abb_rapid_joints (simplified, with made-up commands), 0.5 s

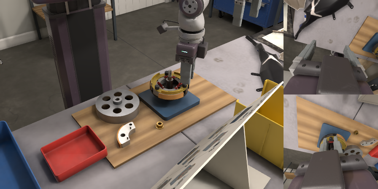R joints -33 61 21 58 0 39 0, 482 85 113, 0 0 -100, 54 -84 0, 21. L joints 31 34 25 94 0 26 -21, 403 400 192, 1 1 -100, 18 -98 -1, 94. Torso joints 789. Base. Camera 1022 -412 596, -68 42 -60, 54 84 -2
T_ROB_R: MoveAbsJ [-33.0,61.4,21.2,57.9,-0.1,39.4,0.3], v10, fine, tool0;
T_ROB_R: g_MoveTo 21.3;
T_ROB_L: MoveAbsJ [31.5,34.3,25.3,93.6,-0.2,25.9,-21.1], v10, fine, tool0;
T_ROB_L: g_MoveTo 94.0;
Set_torso [788.7];
Set_base [0.0,0.0,0.0];

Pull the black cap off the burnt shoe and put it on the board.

T_ROB_R: MoveAbsJ [-33.0,62.5,21.4,57.3,0.0,38.3,0.1], v20, fine, tool0;
T_ROB_L: MoveAbsJ [31.5,34.4,25.3,93.5,-0.2,26.0,-21.2], v10, fine, tool0;
Set_base [0.0,0.1,0.0];
